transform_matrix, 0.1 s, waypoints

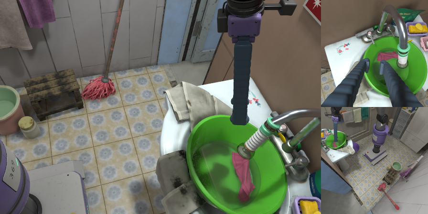R 790 -96 993, 26 -18 -95, -48 -87 3, 35. Camera 404 -392 1580, 25 50 -83, 95 -30 10
matrix: 0.836 -0.484 0.259 0.790 -0.452 -0.874 -0.176 -0.096 0.311 0.030 -0.950 0.993; gripper: 0.035

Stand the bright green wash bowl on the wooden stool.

matrix: 0.767 -0.602 0.223 0.765 -0.582 -0.798 -0.154 -0.088 0.271 -0.011 -0.963 0.999
